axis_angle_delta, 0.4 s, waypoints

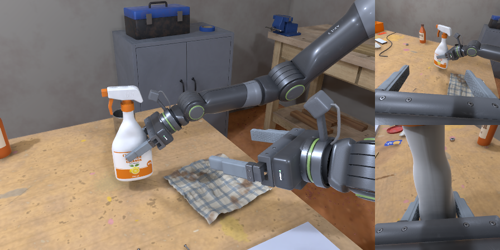R 759 -450 901, 83 -18 -53, -21 -98 -1, 56. L 663 -100 1079, 33 -91 -26, -94 -34 0, 110. Camera 943 256 1363, -40 -78 -47, -89 46 0

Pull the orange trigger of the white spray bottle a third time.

right position: 0.7 -2.4 -3.1; rotation: -0.27 0.00 -0.96 1.9; gripper: 5.2
left position: 0.0 0.0 0.0; rotation: -0.77 -0.25 -0.59 0.1
